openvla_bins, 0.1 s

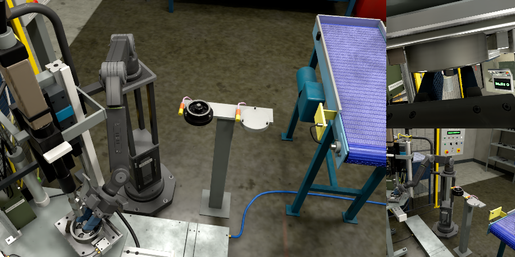R -337 296 1056, -59 81 -3, 72 51 -47, 28. Camera 1056, 2 -69 -72

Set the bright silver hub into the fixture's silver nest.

128 129 129 129 128 128 126
